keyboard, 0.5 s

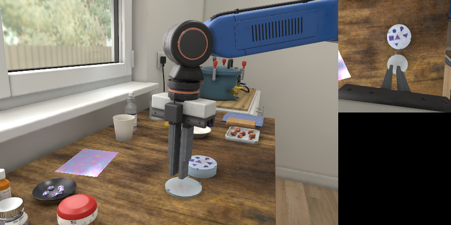R 32 270 519, -1 100 -1, 82 0 -57, 13. Camera 314, 1 26 97, 100 -4 0

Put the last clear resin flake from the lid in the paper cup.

> d6 f7 w11
